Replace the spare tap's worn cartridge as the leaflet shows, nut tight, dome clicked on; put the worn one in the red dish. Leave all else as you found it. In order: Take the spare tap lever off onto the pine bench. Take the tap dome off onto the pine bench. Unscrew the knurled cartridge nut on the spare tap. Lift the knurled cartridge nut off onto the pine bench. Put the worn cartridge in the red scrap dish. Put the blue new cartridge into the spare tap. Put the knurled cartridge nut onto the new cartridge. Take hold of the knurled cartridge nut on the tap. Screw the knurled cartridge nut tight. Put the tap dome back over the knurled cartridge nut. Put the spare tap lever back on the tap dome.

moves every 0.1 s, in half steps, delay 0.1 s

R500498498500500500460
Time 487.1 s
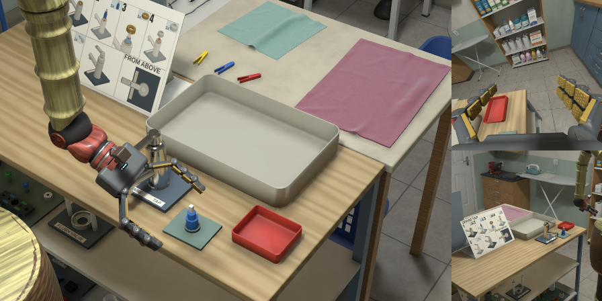C540 R483758509577551463444527421132e422619523

R497490506506504501460
R492478519512508503460
R488460539524514506500
R483446557533522511460
R479432574543528512460
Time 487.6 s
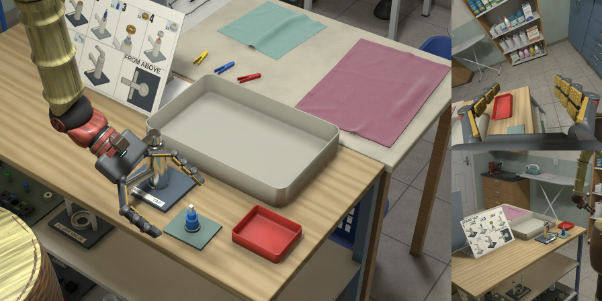C540 R481753515573557463438533429118e418614520

R478426582547530512460
R478424586549532515460
R478424588549532515460
R478424588551532515500
R476424588549532515500
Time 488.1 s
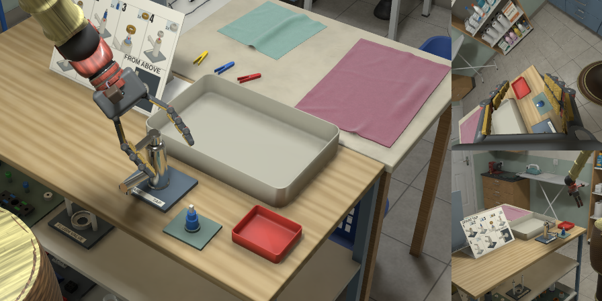C540 R475735536557578473419547465081e404597503

R476420588549532515500
R476422588549532515500
R478422586551532515500
R478422586551532515500
R478420588551530515500
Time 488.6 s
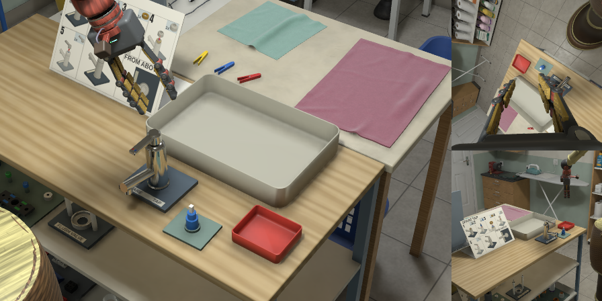C540 R468716558541591496409542508056e396591491

R476420588549530515500
R478420588549532515500
R478420588549532515500
R478422584549530513500
R479426576545528512500
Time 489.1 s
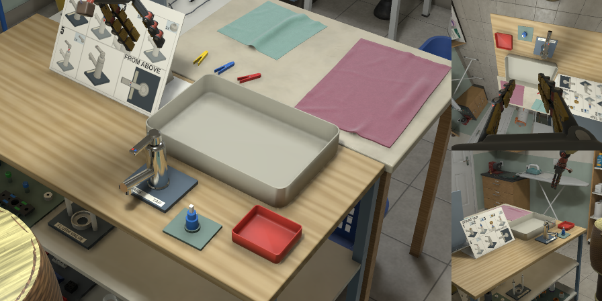C540 R462697581533591524413519546056e392588484

R482440561537522511500
R488456545527516509500
R496476524518510506500
R499488508
R500494498
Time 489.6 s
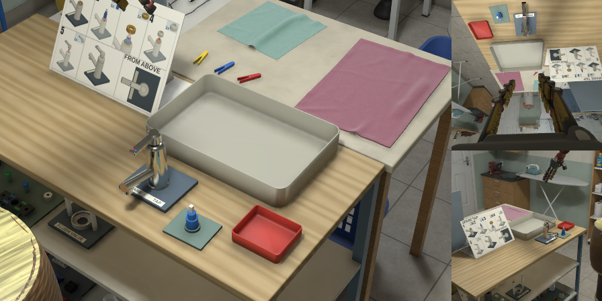C540 R459686594532586541421500561056e389588481

hold
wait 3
R501496494
hold
R499494494
R499496494
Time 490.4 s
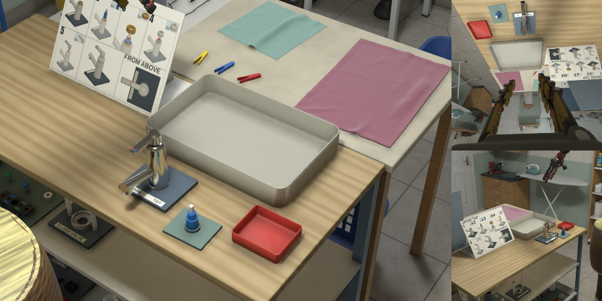C540 R459686593531586541421500561056e389588480

hold
hold
hold
R500500496
R500506496e503510506
R500516496e503520506
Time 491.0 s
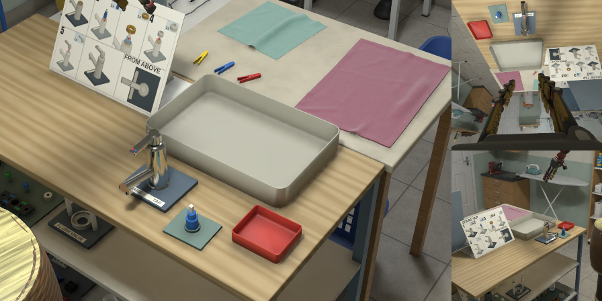C540 R459686593531586541421500561056e389588480

R500526496e503532506
R500532496e503538506
R498542496e503542508
R498548496e505542511
R498544496e505540509
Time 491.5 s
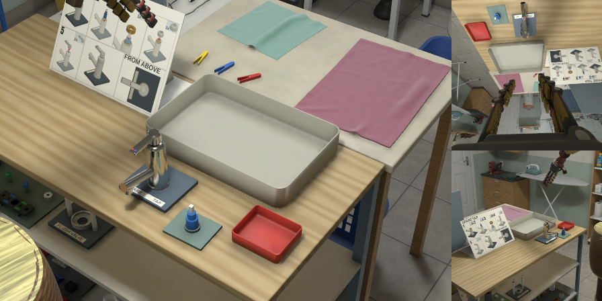C540 R459695593531586541421500561056e389595480

R500538496e505540509
R500536496e503540506
R500536496e503540506
R500534496e503540506
R500536498e503540506
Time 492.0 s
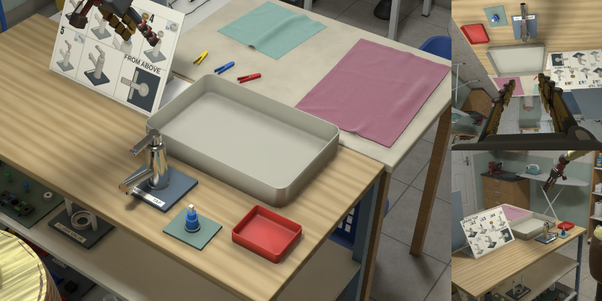C540 R459707593531586541421500561056e389607480

R500538498e503540506
R498538496e503540506
R500532496e502540504
R500536496e503540506
R500534496e503540506
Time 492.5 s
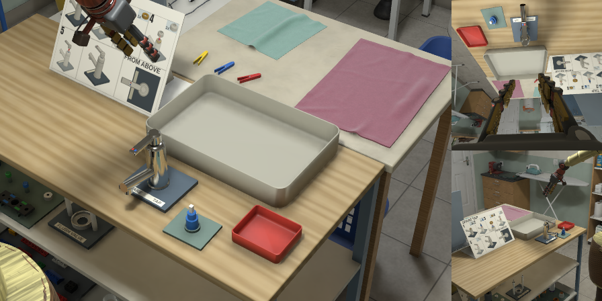C540 R459716593531586541421500561056e389615481

R498538496e503540506
R498536496e503540506
R500536496e503540506
R500534498e503540506
R500536496e503540506
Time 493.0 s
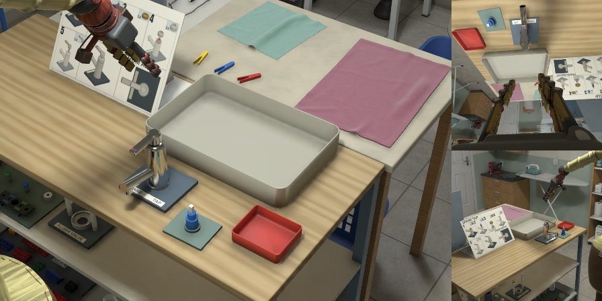C540 R459726593531586541421500561056e389625481

R500534496e504540504
R500534496e502540504
R500534498e504540504
R498536498e503540506
R498534496e503540506
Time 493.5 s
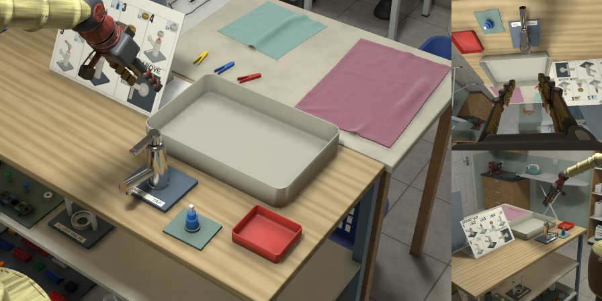C540 R459736593531586541421500561056e389635481

R500538496e503540506
R500536496e503540506
R500538496e503540506
R500534496e504540504
R500534496e503540506
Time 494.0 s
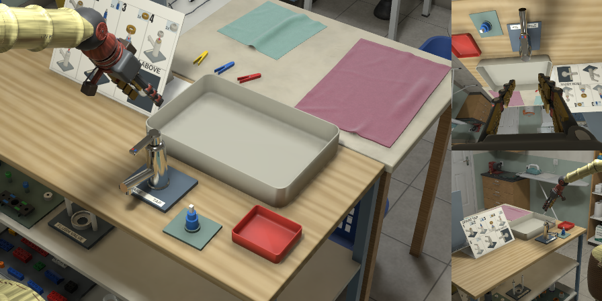C540 R459747593531586541421500561056e389647481

R500532498e504540504
R498536498e503540506
R498536498e503540506
R500536496e503540506
R500532496e502540504
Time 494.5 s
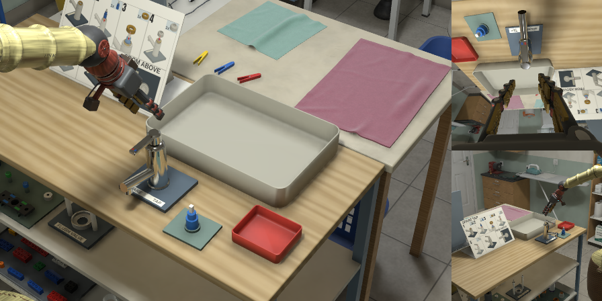C540 R458755593531586541421500561056e389654481

R500526496e502540502
R500518498e500532502
R500508498e502520502
Re504506504
hold
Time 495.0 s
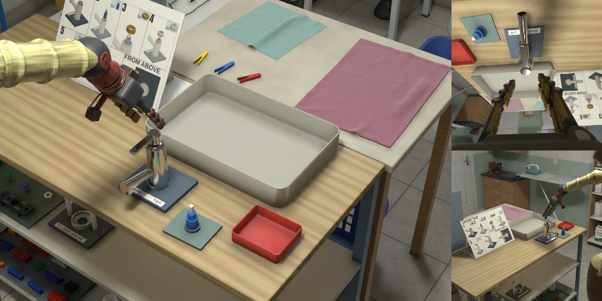C540 R459761593531586541421500561056e389663480

hold
hold
hold
R504514500500498500492
R508534505500496498500
R509548509
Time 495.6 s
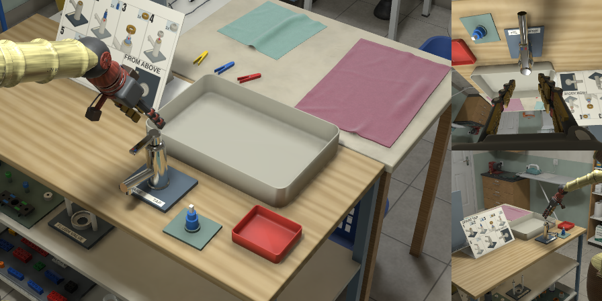C540 R459762593531586541421500561056e389663481

R507548507500496500500
R504540502
R502532496500498500500
R498518496
hold
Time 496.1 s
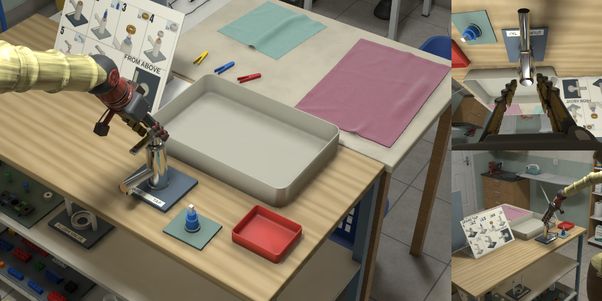C540 R461773595530586541419500559048e393664487

hold
R500496498500500500460
R500496498500500500460
R500496498500500500460
hold
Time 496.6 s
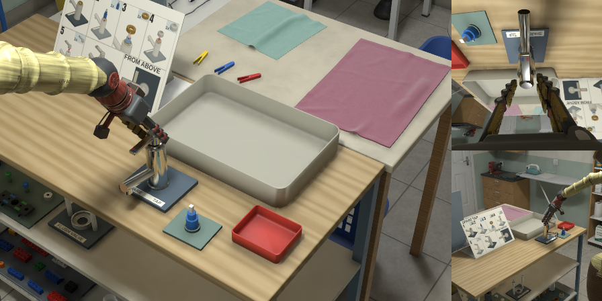C540 R460774595530586541419501559047e393664487

R500496496500500500460
R500496496500500500465
hold
hold
hold
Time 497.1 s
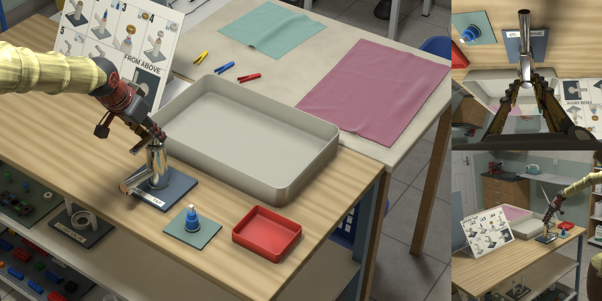C540 R460774595530586541419501559033e393664487

hold
hold
hold
R500484498
R500472498
R498458496
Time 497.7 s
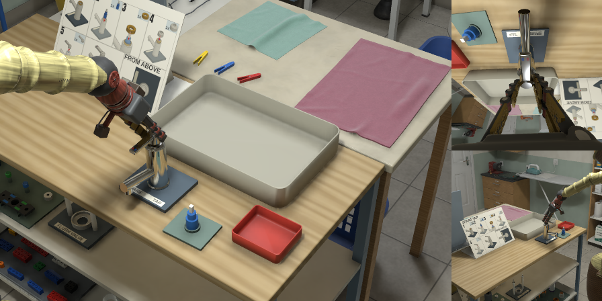C540 R460772595530586541419501559033e393664486

R496456500
R482460520504500498500
R464466547504502496500
R443480571507502495500
R432498584509502495500
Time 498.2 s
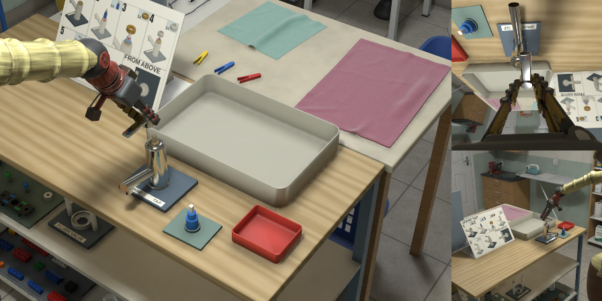C540 R456764601532585542420501559033e391664485

R430522584509500495500
R435542578509500495500
R441562571509500495500
R446576567508500497500
R446582563508500497500
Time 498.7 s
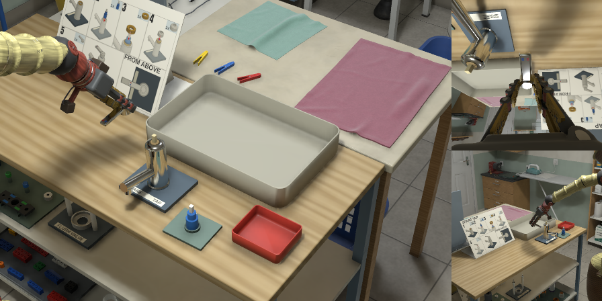C540 R439774622537580547420501561033e391667498

R446582561506500497500
R446580561506500497500e494546586
R450580560506500497500e492548588
R457584550506500497500
R468586537506500497500
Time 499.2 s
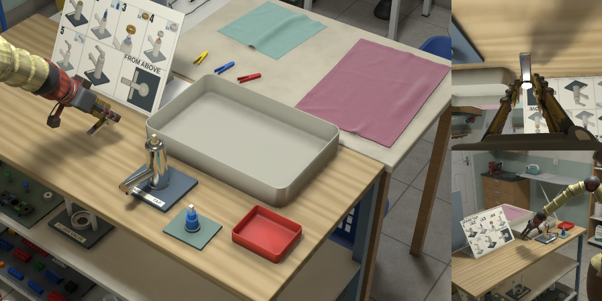C540 R426795639540577550421501561033e390677518

R484572517
R496552502504498498500
R503530494
R503520492502500500500
hold
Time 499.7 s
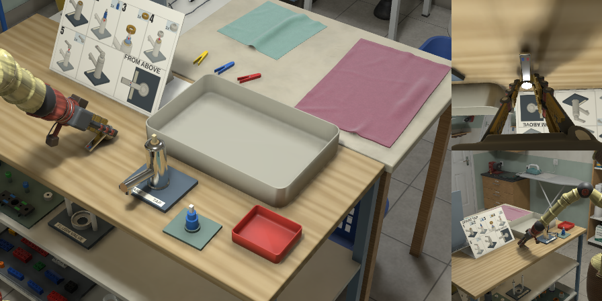C540 R422811642541574553421500561033e388688529

hold
hold
R500498496500500500513
hold
hold
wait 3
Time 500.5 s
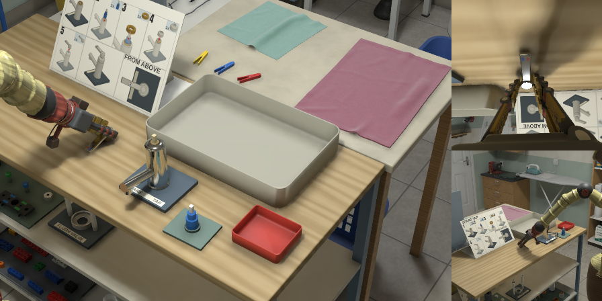C540 R422811642541574553421500561034e388688529

hold
hold
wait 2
R498478498500500500518
R500456496
R505426490498500502500
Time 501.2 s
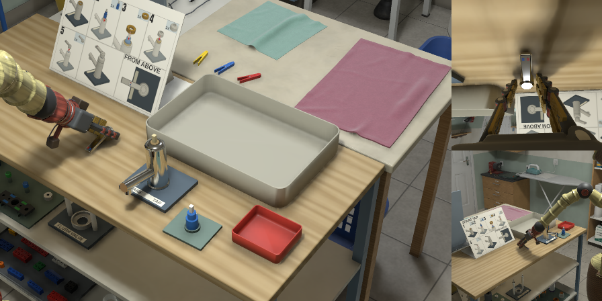C540 R422811642541574553421501561046e388688529

R516412477
R532408459496500504500
R546414440493500505500
R553418430493502505500
R555420429493502505500
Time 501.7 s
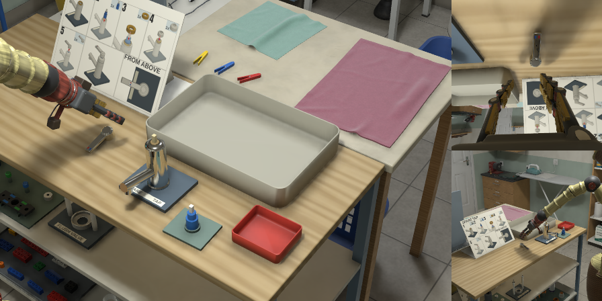C540 R428791635539577551421500561064e390676516

R555422429493500505500
R555422429493500505500
R557430423493502505500
R562440417493502505500
R568460412491500505500
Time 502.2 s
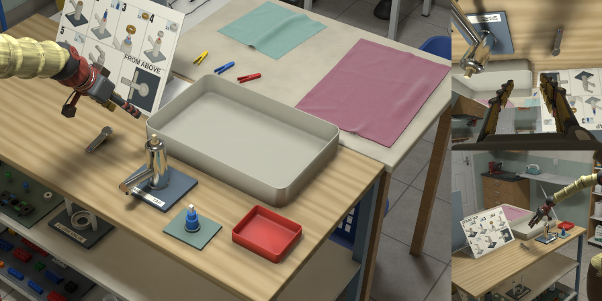C540 R442773618536581547421500561064e391667497

R571480408491500505500
R566506414491502505500
R557530427494502503500
R534550453494502501500
R514558479
